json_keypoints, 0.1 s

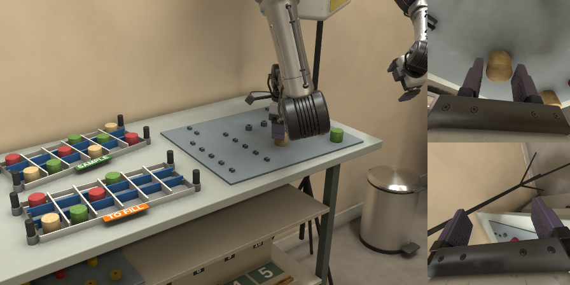R -250 -231 159, 37 -62 -69, -49 50 -71, 94. L 39 52 49, 0 0 -100, -2 -100 0, 46. Base. Camera -371 1382 644, 39 -82 -42, -90 -43 0
{"right": {"points": [-294.1, -156.2, 242.4, -222.0, -259.3, 199.8, -277.9, -202.0, 118.7]}, "left": {"points": [38.9, 51.5, 168.8, 38.3, 18.8, 48.7, 39.7, 85.0, 48.9]}, "base": [0.0, 0.0, 0.000]}

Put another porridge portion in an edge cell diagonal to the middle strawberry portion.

{"right": {"points": [-294.2, -156.1, 242.5, -222.0, -259.3, 199.9, -277.8, -201.9, 118.8]}, "left": {"points": [39.9, 51.3, 166.5, 39.4, 18.5, 46.4, 40.8, 84.7, 46.6]}}
